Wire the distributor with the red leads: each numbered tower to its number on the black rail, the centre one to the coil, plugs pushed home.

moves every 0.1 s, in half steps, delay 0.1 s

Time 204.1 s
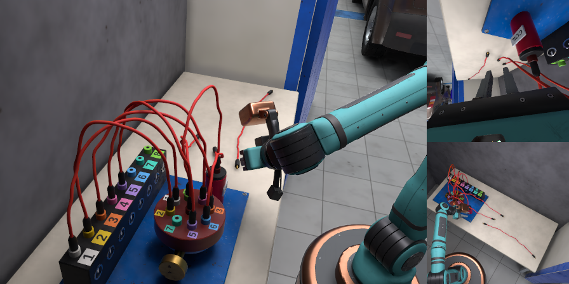C534 R533638443475568569406500465024

R492514637480516494503
R483516635480518494500
R469522630480518494500
R459526626480520496500
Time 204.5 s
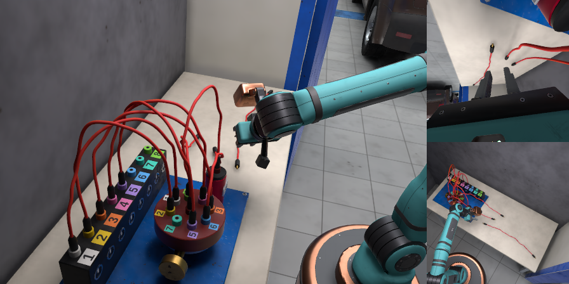C534 R532641466483577562403500474027

R448536618483520497500
R438544607486522498500
R438552592488520499500
R441558575491518500500
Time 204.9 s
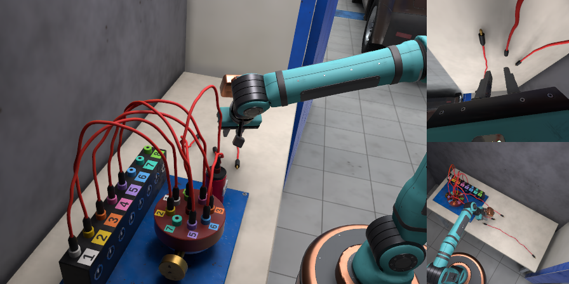C534 R523647485492584554401500485027

R453558556496512500500
R469550537497508499500
R482536522
R492522511
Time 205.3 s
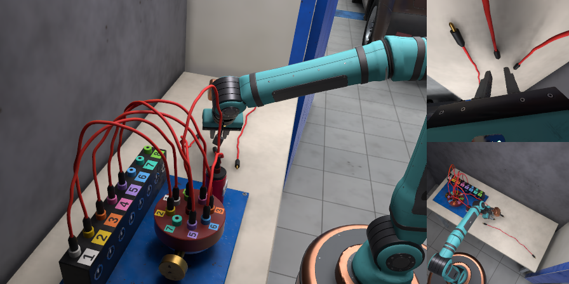C534 R515657494497585552400500493027

hold
hold
hold
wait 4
R501498497
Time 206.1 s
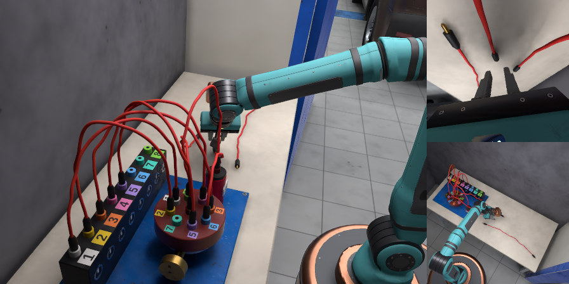C534 R514659495497585552400500493027

hold
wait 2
R502502499
R502508499501502502500
R502520499504502500500
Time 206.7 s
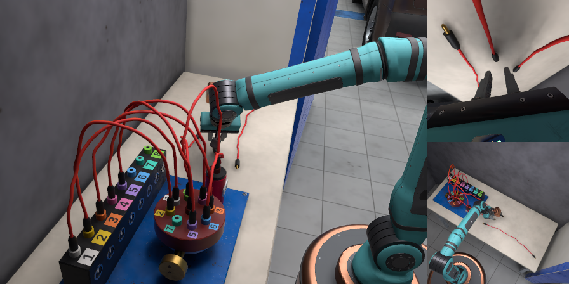C534 R514659495497585552400500493027

R503532501507502501497
R503540501507502501497
R502542499504502500497
R502534499
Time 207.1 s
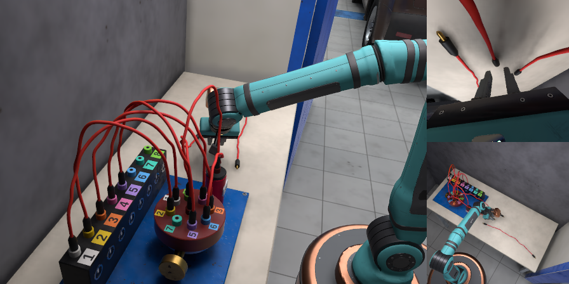C534 R514664495497584554400500494027

R502526499
R502516499
R503508501
hold
